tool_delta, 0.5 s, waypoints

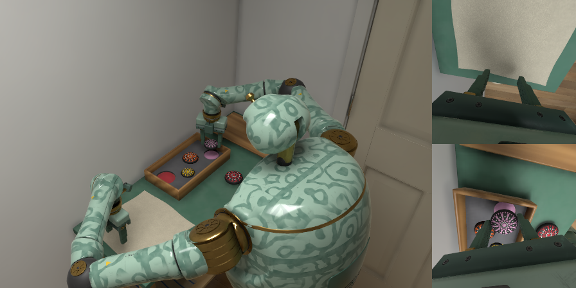R -3 1069 1320, -1 100 0, 97 1 -26, 55. L -299 1086 879, 0 100 0, 76 0 -65, 60. Base. Camera 1944, 1 63 77, 100 -1 0

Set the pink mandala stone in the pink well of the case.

R500500538500500500490 L500500500 B500500500
